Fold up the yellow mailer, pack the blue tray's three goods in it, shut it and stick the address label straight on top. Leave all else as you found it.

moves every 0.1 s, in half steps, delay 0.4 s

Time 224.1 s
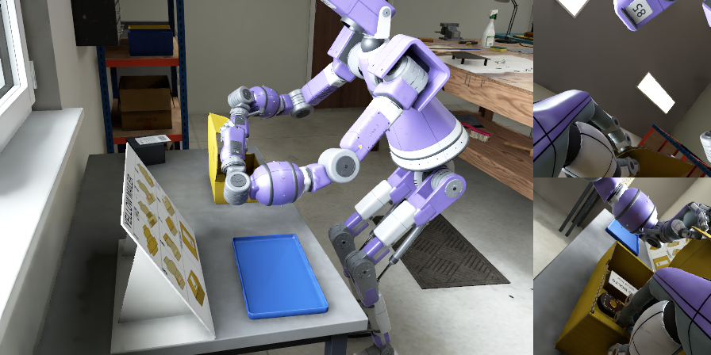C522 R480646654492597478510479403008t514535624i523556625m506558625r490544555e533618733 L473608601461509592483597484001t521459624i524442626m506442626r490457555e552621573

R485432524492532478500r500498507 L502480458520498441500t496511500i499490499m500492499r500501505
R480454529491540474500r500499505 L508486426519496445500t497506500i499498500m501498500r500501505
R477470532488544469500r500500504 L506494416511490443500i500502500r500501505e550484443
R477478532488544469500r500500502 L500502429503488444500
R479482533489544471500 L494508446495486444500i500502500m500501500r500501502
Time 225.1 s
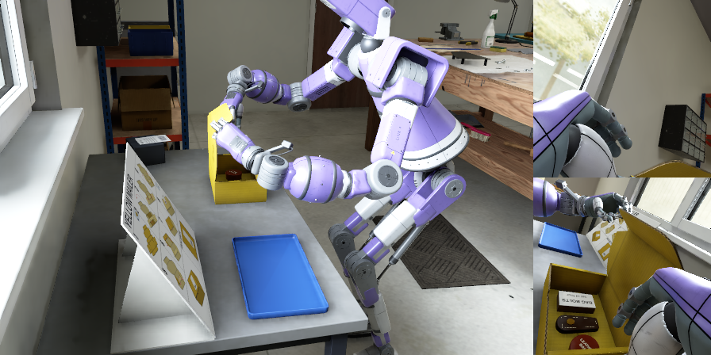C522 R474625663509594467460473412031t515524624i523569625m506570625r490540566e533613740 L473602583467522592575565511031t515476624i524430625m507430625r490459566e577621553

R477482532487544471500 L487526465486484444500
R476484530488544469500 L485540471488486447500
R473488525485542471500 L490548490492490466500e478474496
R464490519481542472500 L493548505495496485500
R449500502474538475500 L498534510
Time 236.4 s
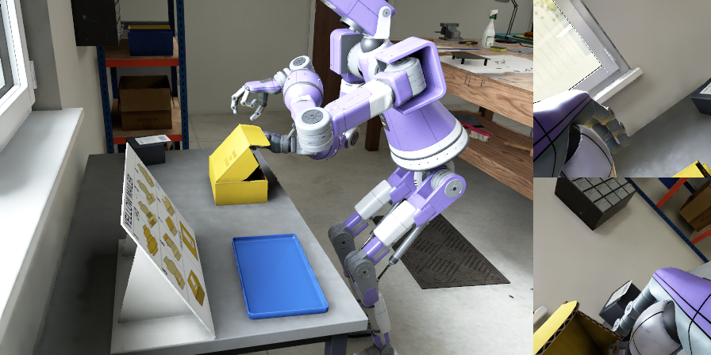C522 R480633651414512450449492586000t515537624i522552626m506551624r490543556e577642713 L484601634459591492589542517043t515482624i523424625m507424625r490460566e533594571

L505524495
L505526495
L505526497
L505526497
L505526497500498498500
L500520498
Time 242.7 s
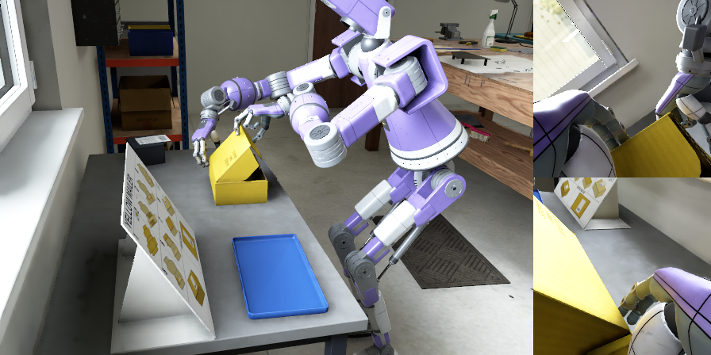C522 R457646646528594481444500417061t515509624i524585625m506585625r490540566e512599722 L486619632453588491586548517043t515483624i523424625m507424625r490460566e541604567

hold
hold
hold
L498508498500500502500e499498496
Re497494504 L500514498499500504500e503500496
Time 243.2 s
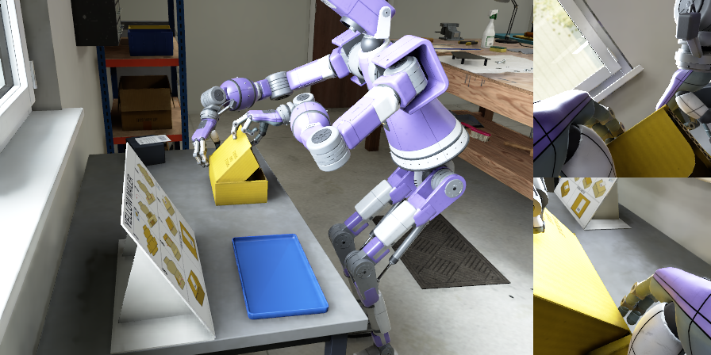C522 R457646646528594481444500417061t515509624i524585625m506585625r490540566e512599722 L483622632446584489582555516043t515483624i523424625m507424625r490460566e543606566

L504522501498500510500
L510530502498500512500
L514538503497500514500
L510540502497500514500t500499499
L508542502498500512500m499500500
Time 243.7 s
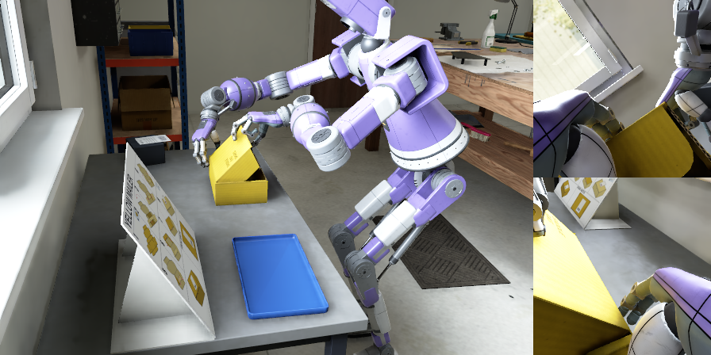C522 R457645646528594481444500417061t515509624i524585625m506585625r490540566e512598722 L483624632445583489581556516043t515483625i523424625m507424625r490460566e542606566

L506540501498500512500e512516500
L506536501498500510500i500500501
L500526500499502506500t501492499i500502500m500503499r500499500
L498518500500502502500t501490499i500504499m500504499r500500498
Li500504499r500500497
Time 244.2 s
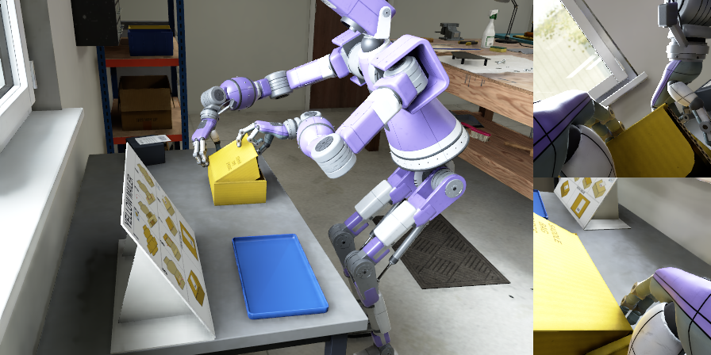C522 R457645646528594481444500417061t515509624i523585625m506585625r490540566e512598723 L487631632435575487574566514046t515485624i523423625m506423625r490460565e546611567

Lr500500497
hold
hold
Ri501498501 L502500500503500484500t500495500m500502500
L508498502506500469500t500498500i500501500m500501500
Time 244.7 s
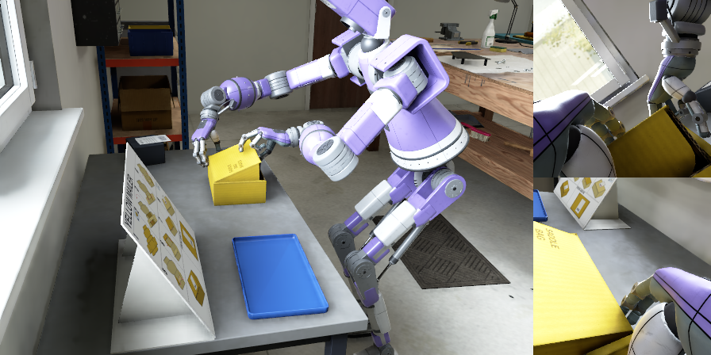C522 R457646646528594481444500417061t515509624i523586625m506585625r490540566e512598723 L488635632432572486570570513045t515484624i524424625m506424624r490460563e548613567

L508496502508500459500t500501500i500499500m500499500e491486496
L508498502508502459500t500502500i500499500e486484497
L506500501507500463500t500501500i500499500m500500499e488486498
Ri501499499 L506504501507500467500t500503500i500499500m500500499
L506506501506500471500t500506500i500496500m500497500r500500501
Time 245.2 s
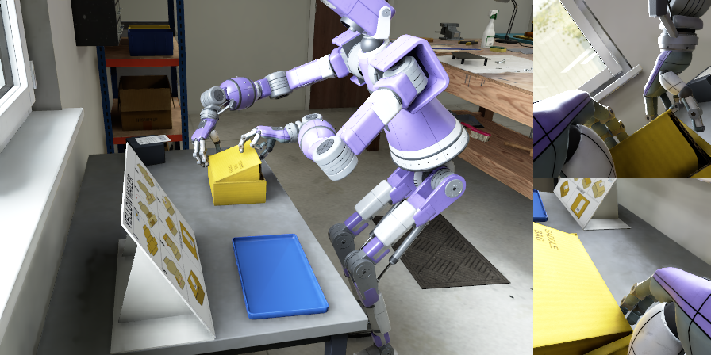C522 R457645646528594481444500417061t515509624i524585626m506585625r490540566e512598723 L489635633442581488579559515046t515484624i524422625m506422625r490459561e548612567

Ri500499499 L506510501505500476500t500506500i500496500m500497501r500500503
L504516501503500484500i500496500m500497501r500500504
L502520500502500492500i500497500m500498501
L504526501i500499500
L504530501i500501500m500499501
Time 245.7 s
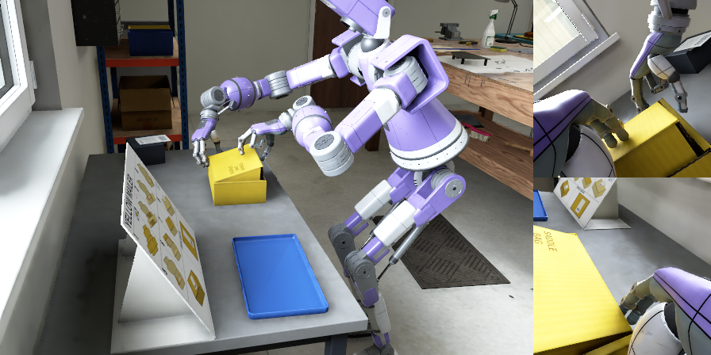C522 R457646646528594481444500417061t515509624i524585625m506585625r490540566e512598723 L491635633468594494593533518057t515488624i524417625m506416624r490459562e545609567

L502530500500500498500
Ri500499501 L500530500m500500501e505504497
L500526500r500500501
L500524500m500500501
Lm501500502
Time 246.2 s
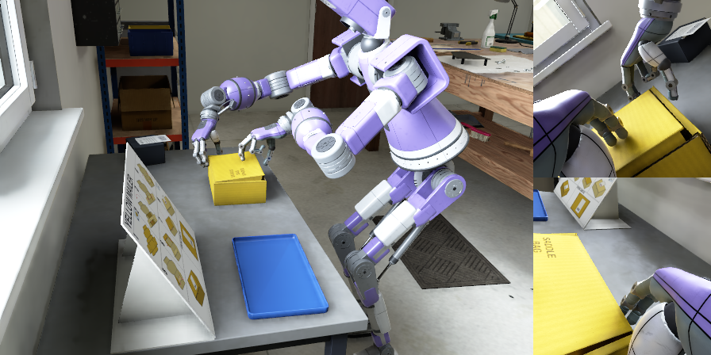C522 R457646645528594481444500417061t515509624i524585625m506585625r490540566e512598723 L493640633472596495594528518062t515491624i524414625m506414625r490459565e546611567

Lm501501502
hold
Lm501502502
R500498502t500503500i500501500m500497500 L498514500t500497500i500504500m501503502
R496484509t500509500i500502500m500492500 L500496500t500491500i500509500m500508501
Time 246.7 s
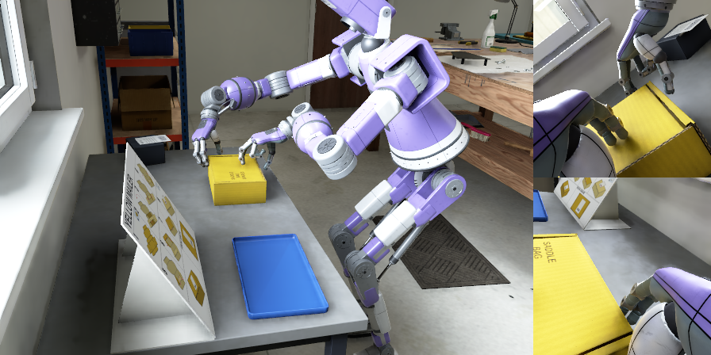C522 R457645646528594481444500417061t515509624i523585626m506585625r490540566e512598723 L493643634471596495594529518062t515491624i524415625m506413624r490459566e547612567

R489464522t500512500m500488500 L498474498501502494500t500488500i500512500m500512501
R477446542494506509500t500511500i500502500m500488500 L489446492501510496500t500489500i500512500m500512500
R468440561490512520500t500510500m500488500 L479428482500520498500t500490500i500512500m500512499e489450461
R461456574486520532500t500508500m500495500 L465444469499536496500t500491500i500511500m500513499
R457478575482526539500t500502500i500502500m500495500 L452470456499548496500t500491500i500512500m500513500
R454492577479528545500t499502500m500498500 L443482448499554496500t500490500i500505500m500512500
R455494575477528546500t500501499i500500499m500498499 L443484448501556496500t500491500i500505500m500505500
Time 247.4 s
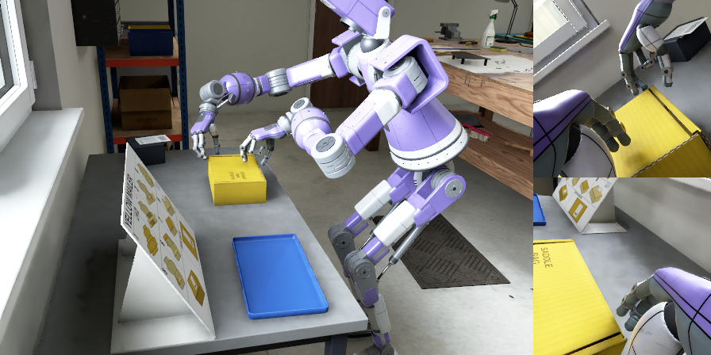C522 R455639650526594479443498418046t515520624i523587626m506574626r490540566e512596726 L492638633473596495595528516040t515481624i524427625m506424626r490459566e546610566

R454494577477528546500t501512497i500493500m500494498r500500498e555518552 L443482448501556496500t500496500i500503500m500504500
R455496575477528546500t500502500i500497500m501500500r500500501 L443482448501556496500t500500499i500501500m500501500
R455496571479528545500i500494500m500501501r500500501 L443484450499554496500t500494498i499503499m500505499r500500499
R456498569479528545500i500491500m500503501r500500501 L443484450500552498500t500498500i500501500m500501500r500501500
R454498566479528545500i500489500 L451484458500542498500t500496499i499503499m500502499r500500499
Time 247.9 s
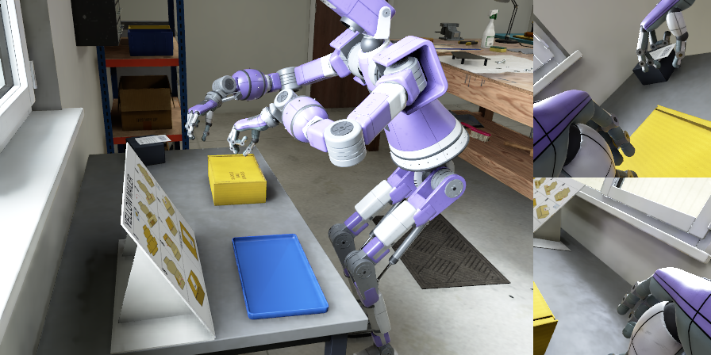C522 R442632668486592463434463435037t515526624i523589626m506566625r490540566e525598745 L481629623477597504594524476011t515467625i524440625m506441625r490459566e551594548

R454500566479528543500i500488500 L463488468500532498500t501491497i499505498m500504498r500500497e482482509
R461502562482526537500i500488500 L481494484500520500500t500501500i500500501m500499500r500500501e486490507
R470504549486520530500t501511497i500496499m500494498r500500499 L493498495500510500500i501498501r500500501
R482504527490512518500t500499500i500502500m499500500 Lt499505502
R492502509i500498500m500501501r500500501
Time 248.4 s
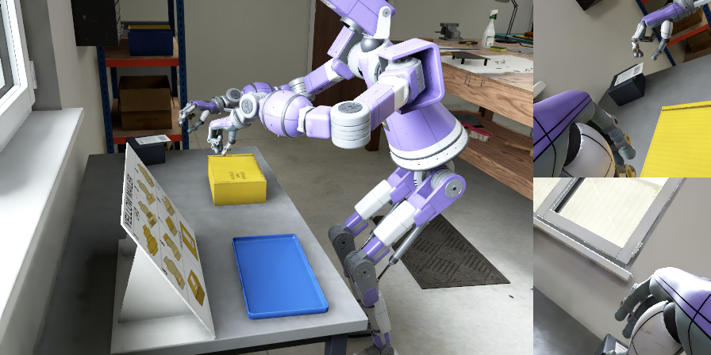C522 R429629686443569455443428460028t515528624i523578626m506565625r490540566e537612746 L467624611484598513575521437004t515463624i524443625m506444625r490460566e551581543

R498500500500502502500t499494501m500503501r500500501
Rt500498501
Rm500499500
R494514497t500502500i500498500m500498500
R489532494t500501500m500499500
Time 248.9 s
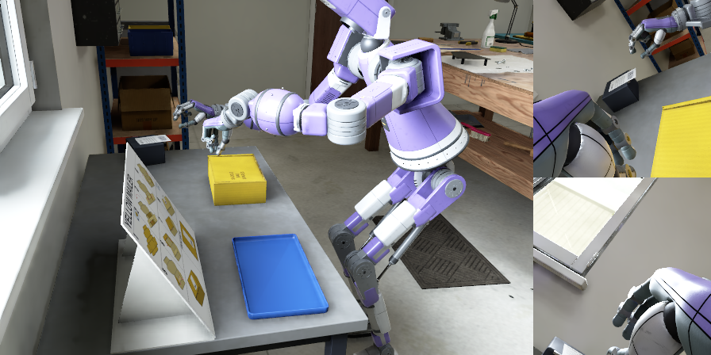C522 R422629697424550459456414476022t515530624i523570626m506564625r490540565e541627727 L464623609485598515569521430005t515463624i524443625m506443625r490460566e549580545

R478550488
R469560484
R465550479
R465526479
R471508484
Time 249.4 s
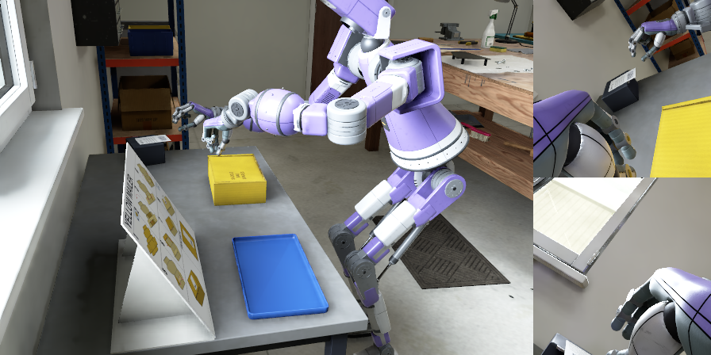C522 R421631696424550459456413476021t515529624i523565626m506564626r490540566e540628724 L464623609485598514569521431005t515463624i524443625m506443625r490460566e549580545

R478502489
R487502495
R494500497
hold
hold
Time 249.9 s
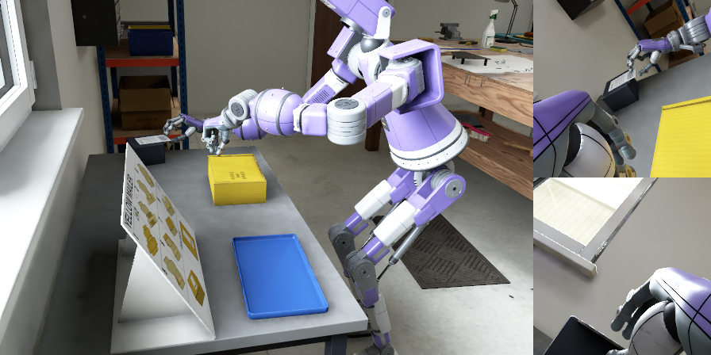C522 R412641691424550459456413477020t515529624i523564626m506564625r490540566e529624713 L464623609485598514569520431005t515463624i524443625m506443625r490460566e549580544

Rt500501500i500498500m500499500
Rt500505500i500495500m500495500
Ri500494500
Rt500505500i500494500m500495500
Rt500505500i500494500m500494500
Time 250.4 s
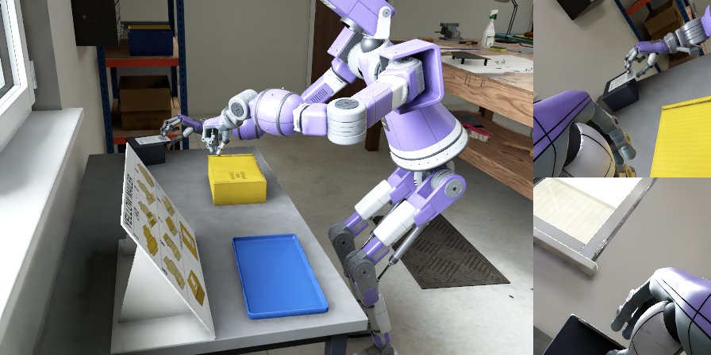C522 R411642691424550459456413476020t515529624i523564626m506564625r490540566e527623712 L464623609485598514569521431005t515463624i524443625m506443625r490460566e549580545

Rt500505500i500494500m500495500
Rt500505500i500494500m500494500
Rt500505500m500495500
Rt500506499i500499499m500499499
Rt500506498i499496498m500498498r500500499
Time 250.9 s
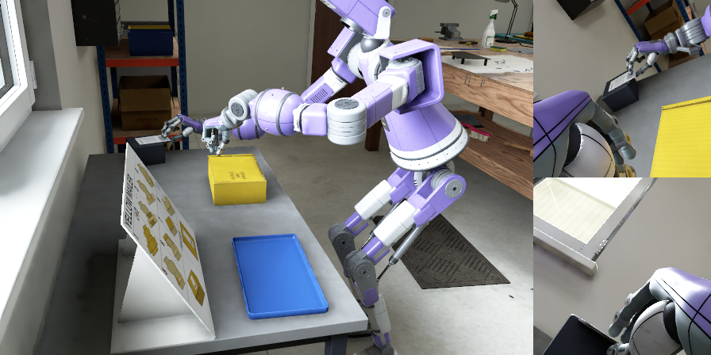C522 R411642691424550459456413476006t515536625i524556626m506557626r490540566e528623712 L464623609485598514569520431005t515463624i524443625m506443625r490460566e549580545

Rt500508497i499495498m500496497r500500497
Rt500506498i499493498
Ri499494498r500500497
Rr500500497
Rr500500497
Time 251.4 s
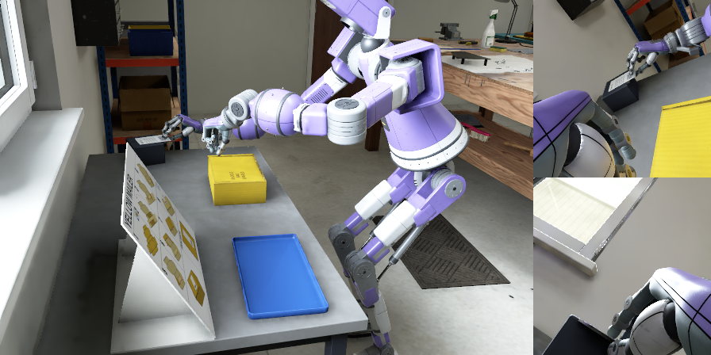C522 R411641691424550459456413476001t515538625i524554626m507555626r490540566e528623712 L464623609485598514569521431005t515463624i524443625m506443625r490460566e549580545

hold
Rr500501498
Re500502490
Re498502481
Re496502477
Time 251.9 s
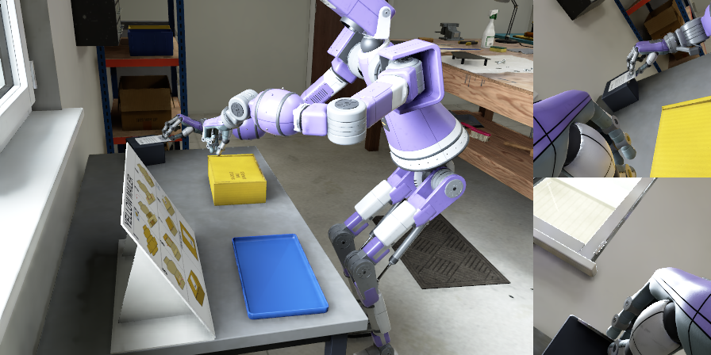C522 R411641691424550459456413477000t515538625i525553626m507554625r490540561e527623712 L464623609485598514569521431005t515463624i524443625m506443625r490460566e549580545

R500496500
R502484500 L502500502
R504466503 L501500504
R507444505t502505498m499498499e519514508
R515420507e525516519
